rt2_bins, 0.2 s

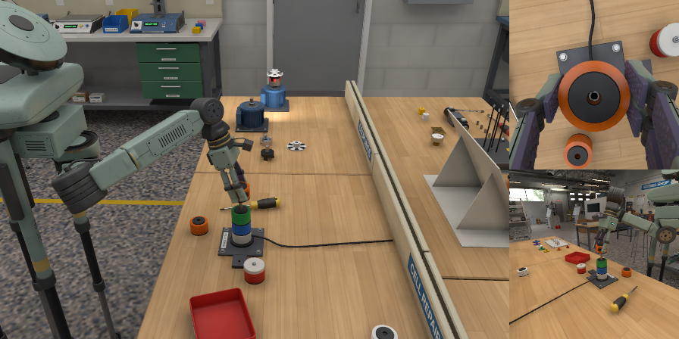R 718 -80 187, 34 -5 -94, -16 -99 0, 55. Base. Camera 838 -1132 848, -7 87 -49, 100 7 -2

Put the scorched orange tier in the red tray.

0 128 121 155 128 128 125 151 128 128 128
